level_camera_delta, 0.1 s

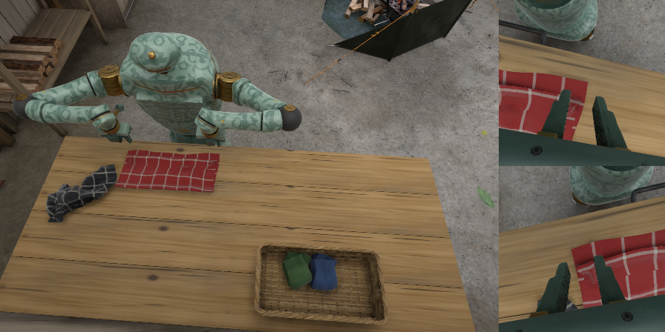R -520 1016 674, 0 99 17, 100 1 -5, 31. L -138 1016 660, 1 99 17, 100 0 -7, 29. Base. Camera 1900, 1 88 48, 100 -1 0

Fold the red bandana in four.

R500508490498500500500 L498508489498500499500 B500500500
